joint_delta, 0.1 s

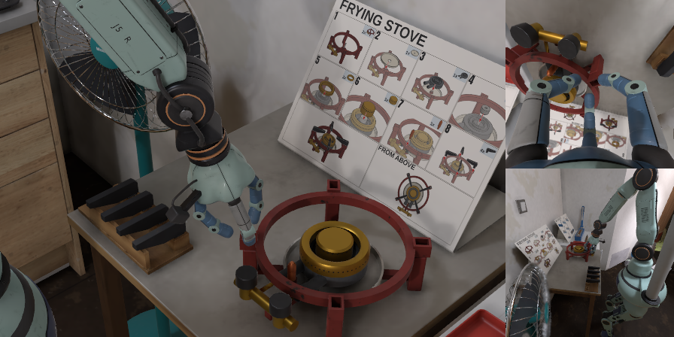R joints 14 5 137 8 15 -107, 363 -89 127, 27 -6 -96, 6 100 -4, 31, tips 0 -24 146, 20 12 147, -21 11 146. Torso joints 287. Base. Camera 4 -892 909, 34 72 -61, 90 -43 -1

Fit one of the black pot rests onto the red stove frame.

R444480543475494516500t500500500i500500500m500500500
